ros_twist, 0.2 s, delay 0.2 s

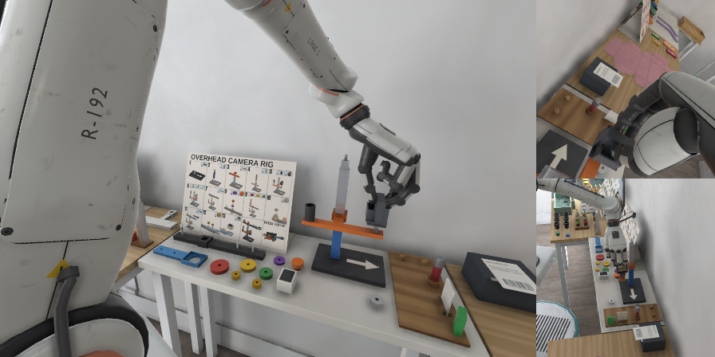R 655 -75 261, 5 2 -100, 32 -95 0, 12, tips 21 49 176, 34 82 178, 9 83 178, -14 61 79, -31 59 72. Camera 74 -211 481, 72 62 -31, 65 -76 1

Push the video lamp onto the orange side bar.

twist: {linear: {x: 0.004, y: -0.007, z: -0.017}, angular: {x: 0.04, y: -0.04, z: -0.12}}
gripper: {position: 0.001}
thumb: {thumb_x: 0.000, thumb_y: 0.000, thumb_z: 0.000}
index: {index_x: 0.000, index_y: 0.000, index_z: 0.000}
middle: {middle_x: 0.000, middle_y: 0.000, middle_z: 0.000}
ring: {ring_x: 0.000, ring_y: 0.000, ring_z: 0.000}
little: {little_x: 0.000, little_y: 0.000, little_z: 0.000}
